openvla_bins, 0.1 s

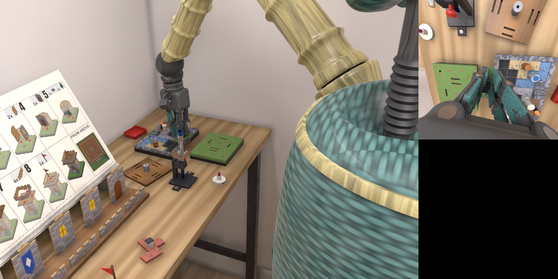R -96 -28 1422, 11 89 44, -76 -21 61, 13. Base. Camera 1574, -3 -87 -49

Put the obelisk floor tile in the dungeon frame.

121 133 132 126 116 122 21 128 128 128
